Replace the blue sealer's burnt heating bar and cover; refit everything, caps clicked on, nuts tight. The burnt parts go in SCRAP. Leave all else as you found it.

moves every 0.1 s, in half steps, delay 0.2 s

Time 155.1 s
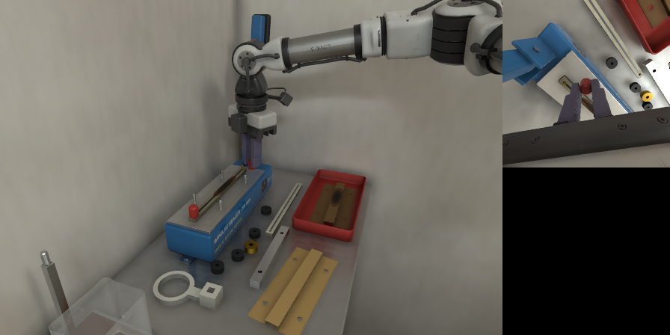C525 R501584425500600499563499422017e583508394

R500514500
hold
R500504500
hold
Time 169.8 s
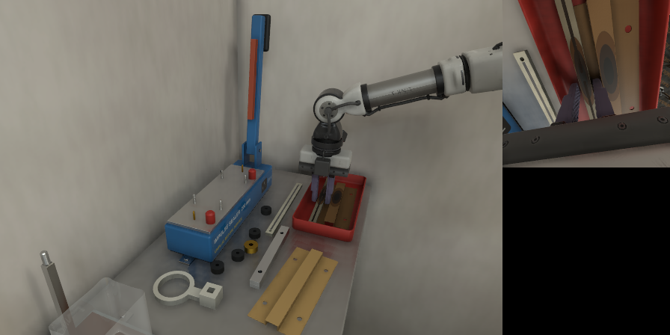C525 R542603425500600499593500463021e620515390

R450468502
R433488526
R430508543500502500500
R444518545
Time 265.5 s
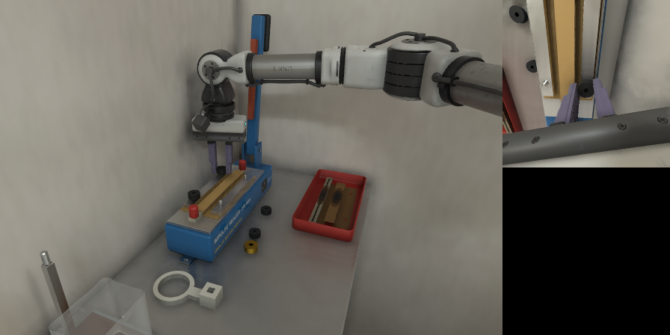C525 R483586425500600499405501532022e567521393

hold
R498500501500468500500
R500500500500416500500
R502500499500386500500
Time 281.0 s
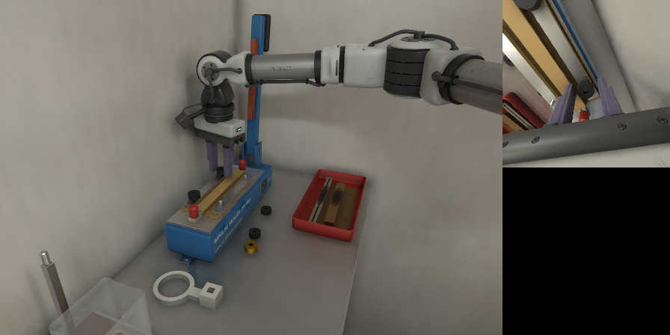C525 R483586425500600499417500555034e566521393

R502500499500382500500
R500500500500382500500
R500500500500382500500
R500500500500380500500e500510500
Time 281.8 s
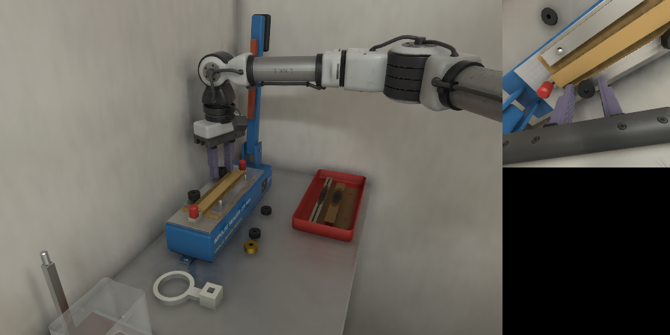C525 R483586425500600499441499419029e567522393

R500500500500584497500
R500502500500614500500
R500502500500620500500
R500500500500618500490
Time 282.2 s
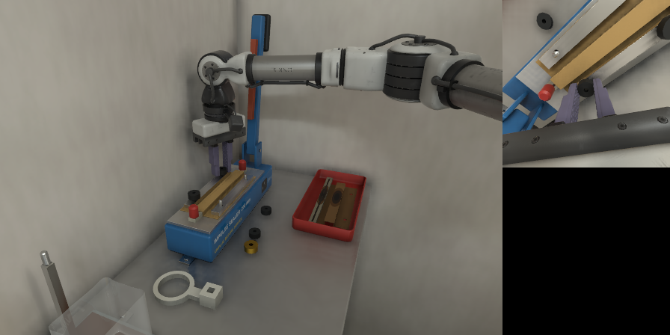C525 R483586425500600499412499452022e567522393

R499500498500618500500
R499500498500618500500
R497500500500612500512
R497500500500580500500
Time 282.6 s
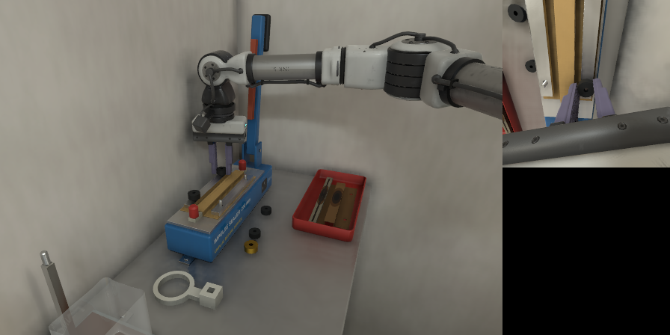C525 R483586425500600499405500531022e567521393

R497500500500534500500
R497500500500468500500
R500502500500416500500
R503500500500388500500
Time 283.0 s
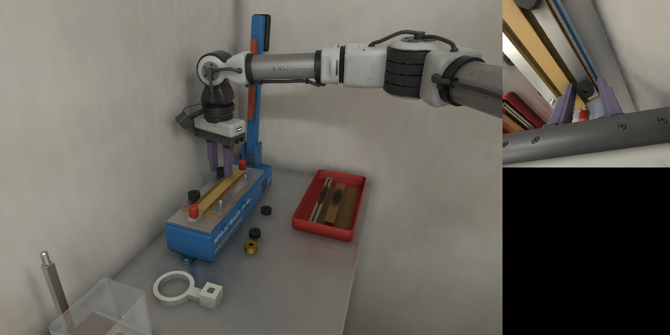C525 R483586425500600499417501555034e566521392

R503500500500382500500
R500500500500380500500
R500500500500380500500
R500500500500382500500
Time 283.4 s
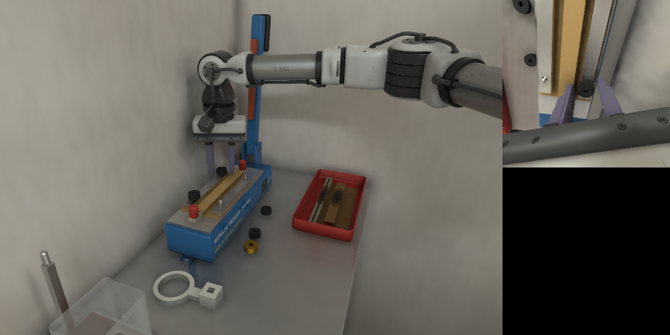C525 R483586425500600499402500479034e567522393

R500500500502388499480
R500500500502422499500
hold
R500500500500532500500
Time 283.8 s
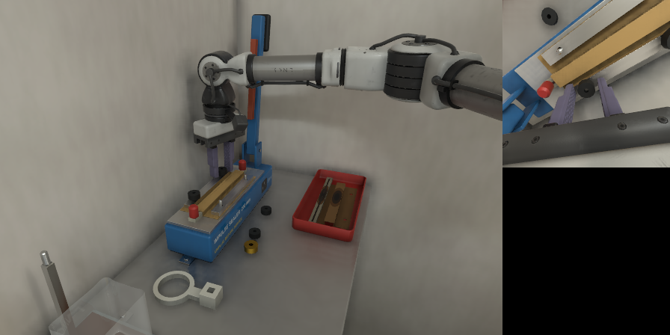C525 R483586425500600499441500419034e567522393

R500500500498584501500
R500500500498612501500
R500500500500618500500
R498500501500620500500
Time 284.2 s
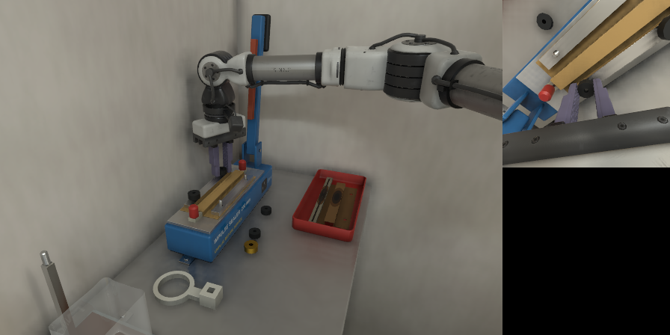C525 R483586425500600499413500451023e567522393

R498500501498620501500
R498500501500618500500e502502499
R497500500500612500512
R497500500500580500500
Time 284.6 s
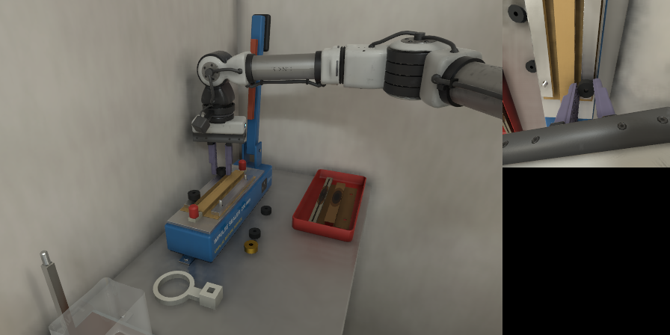C525 R483586425501600499405501531022e567521392

R497500500501534502500
R498500501500468500500
R500500500500414500500
R500500500500386500500
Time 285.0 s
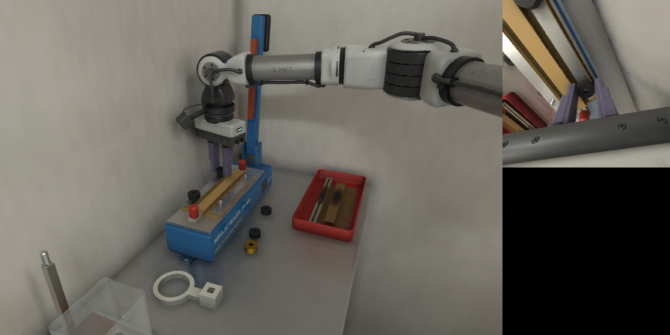C525 R483586425500600499417501555034e567521393

R500500500500382500500
R500500500500382500500
R502500499500382500500
R502500499500382500500
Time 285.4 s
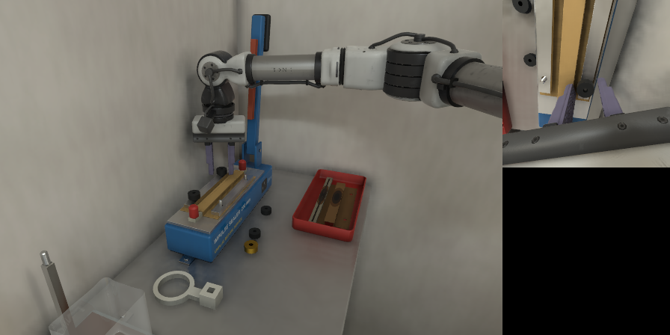C525 R483586425500600499402500479034e567522393

R500500500500388500480
R500502500500420500500
R500502500500466500500
R500500500500532500500
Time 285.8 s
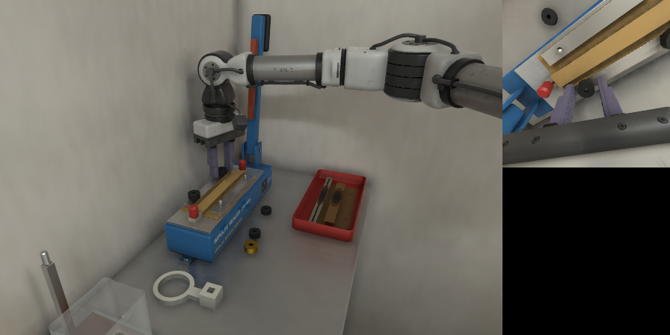C525 R483586425500600499441499419034e567522393

R500500500500584500500
R500500500500612500500
R500500500500618500500
R498500501500620500500
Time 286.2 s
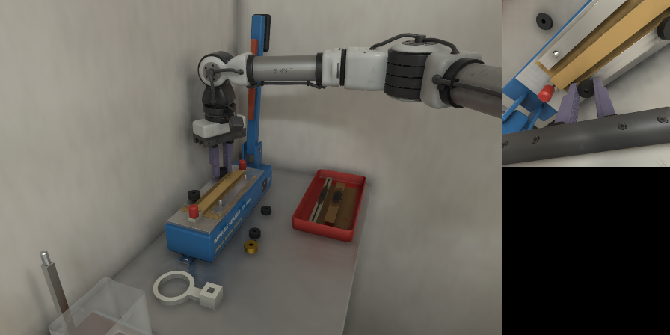C525 R483586425500600499413499451023e567522393

R498500501500620500500
R498500501500620500500
R497500500500612500511
R497500500500578500500
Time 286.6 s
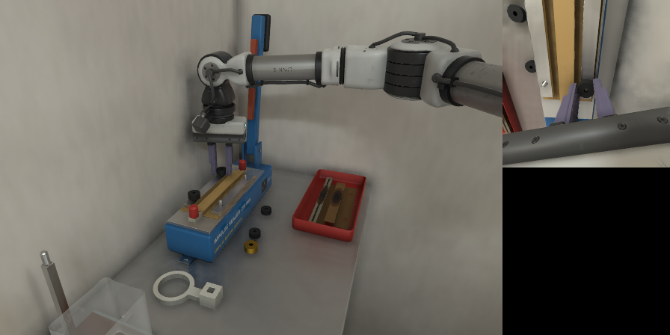C525 R483586425500600499405500532023e567521393

R497500500500540500500
R497500500500514500500
hold
hold
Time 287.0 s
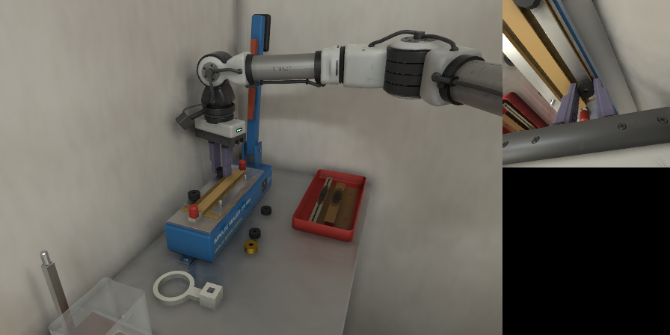C525 R483586425501600499423501564034e566521392

hold
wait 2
R500500500500454500500
R500500500500410500500
R501500502500384500500
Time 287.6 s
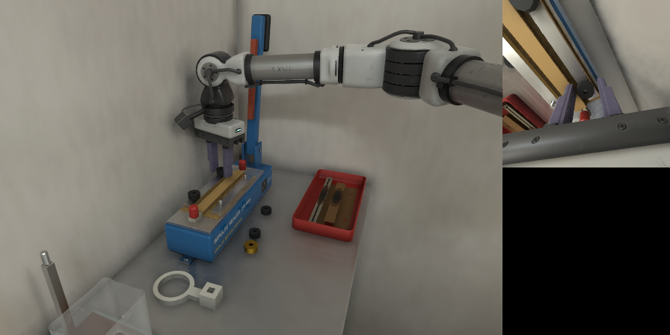C525 R483586425501600499417501556034e566521392

R501500502500382500500
R502500499500380500500
R502500499500382500500
R500500500500382500500
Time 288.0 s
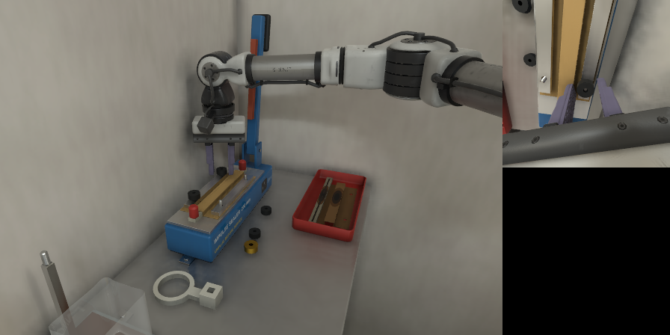C525 R483586425500600499402500479034e567521393

R500500500500388500480
R499500498500420500500
R500500500
R500500500499526498500
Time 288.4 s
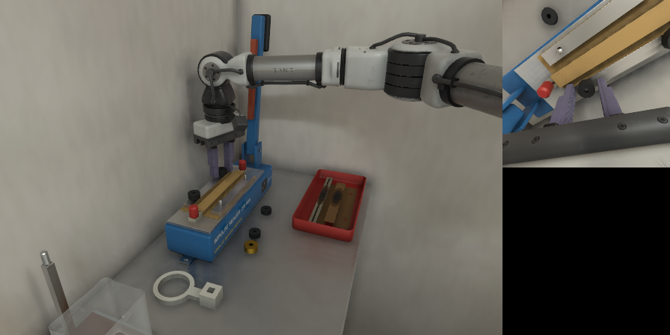C525 R483586425500600499441499419031e567522393

R500500500499574498500e494504499
R500500500500598500500
R498500501500596500500
R500500500500564500500
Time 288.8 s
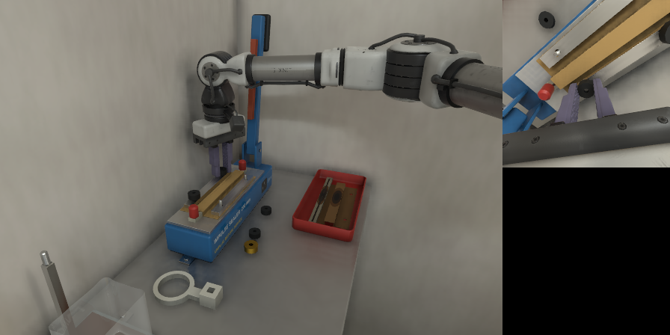C525 R483586425500600499416500445023e567522393

R500500500500530500500
hold
hold
R500500500500504500510
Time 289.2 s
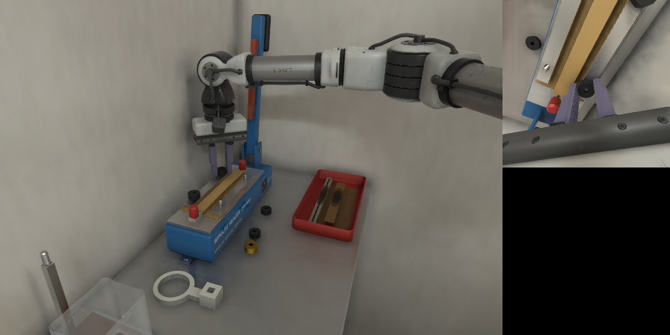C525 R483586425500600499405500470023e567522393

hold
hold
hold
hold
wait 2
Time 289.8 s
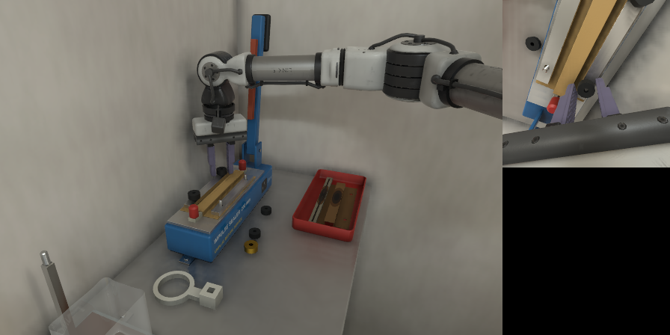C525 R483586425500600499404500471033e567522393

hold
R500480500500506500500
R505462497500518500500
R526458489501554502500
R551470478500592500500
